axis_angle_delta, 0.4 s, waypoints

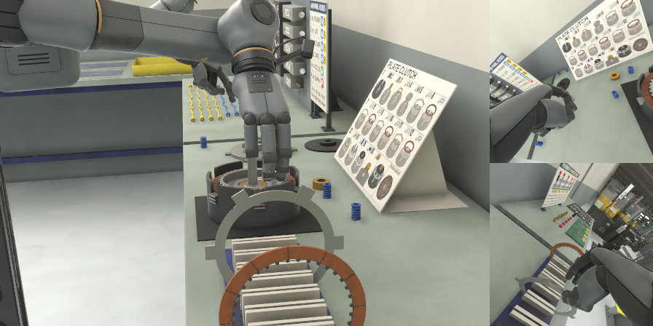R 355 -591 228, -1 0 -100, -22 -98 0, 20, tips 17 29 123, 25 66 125, 6 66 124, -13 41 67. L 423 43 204, 0 0 -100, -97 -23 0, 0, tips 35 -78 95, 30 -110 121, 6 -40 65, -13 -38 59. Base. Camera 66 -1381 493, 29 91 -29, 95 -31 -4

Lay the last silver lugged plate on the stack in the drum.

right position: 0.0 -0.2 -3.9; thumb: 0.0 0.0 0.0; index: 0.0 0.1 0.0; middle: 0.0 0.0 0.0; ring: 0.0 0.0 0.0
left position: 0.0 0.0 0.0; thumb: 0.0 0.0 0.0; index: 0.0 0.0 0.0; middle: 0.0 0.0 0.0; ring: 0.0 0.0 0.0
base: 0.0 0.0 0.0
